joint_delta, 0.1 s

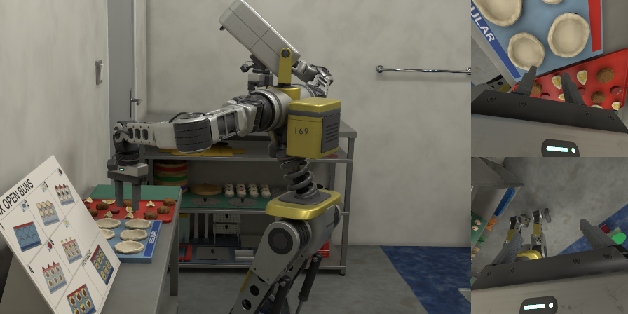R joints 114 74 -77 130 -60 113 -117, 275 -280 1135, 0 0 -100, -1 -100 0, 110. L joints 101 100 -109 119 84 -83 110, 296 438 923, 0 0 -100, 100 -1 0, 49. Torso joints 425. Camera -813 1714 1429, 50 -84 -21, -86 -52 3

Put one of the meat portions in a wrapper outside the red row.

R500500500500500500500500 L487492507589491495679500
